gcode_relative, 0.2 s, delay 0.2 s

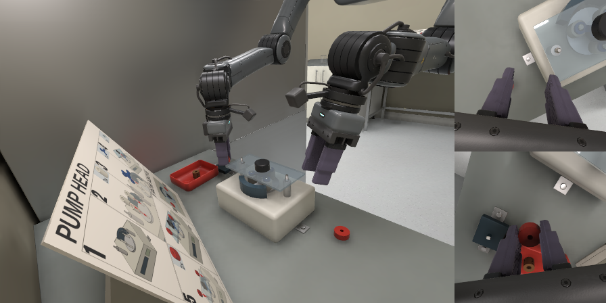R 592 -167 899, 1 0 -100, 78 63 0, 27. L 596 125 959, 24 -18 -95, -60 -80 0, 42. Base. Camera 963 338 1199, -55 -73 -41, -76 64 -12

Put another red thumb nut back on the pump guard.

T1 G91 G1 X3.9 Y-1.4 Z12.3 A0.0 B-0.2 C23.0 S18.6
T2 G91 G1 X-3.0 Y17.1 Z-34.2 A3.1 B4.2 C0.4 S42.0
